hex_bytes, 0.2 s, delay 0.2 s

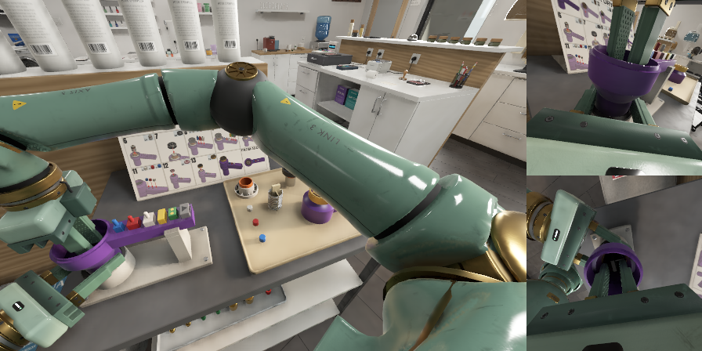R -303 300 182, 1 100 -1, -35 1 94, 20. L -302 343 187, 41 8 91, 91 0 -42, 53. Base. Head -42 39. Camera 409, 0 62 78, 100 0 0

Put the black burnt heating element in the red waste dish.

80480080C800800800D1D8008008008008008009A0800800800800800
